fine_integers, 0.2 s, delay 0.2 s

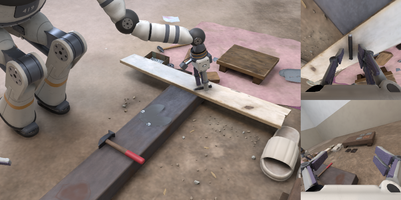R 457 -403 296, 84 54 -7, 48 -80 -35, 120. L 523 475 112, 16 16 -97, -80 60 -3, 40. Camera 988 -573 908, -45 64 -62, 81 58 0
45663,-40336,29552,-19254,-2015,-16133,11995,52315,47525,11233,-13144,26087,1038,4040

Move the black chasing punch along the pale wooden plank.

45652,-40333,29542,-19257,-2014,-16128,11999,52289,47437,10946,-13094,26121,1048,4040
